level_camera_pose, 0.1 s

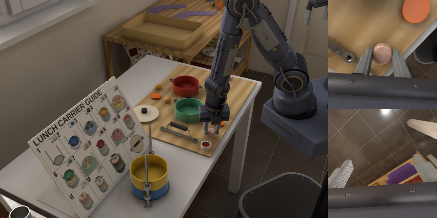R 711 640 1624, 0 100 0, -88 0 -48, 110. L 177 878 1092, -1 99 12, 100 0 8, 34. Base. Camera 918, -1 58 82, 100 1 0
R678660656500600500412500452110 L544719523499599512600500508034 B500500500

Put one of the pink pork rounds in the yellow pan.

L542709522499599512599500511030
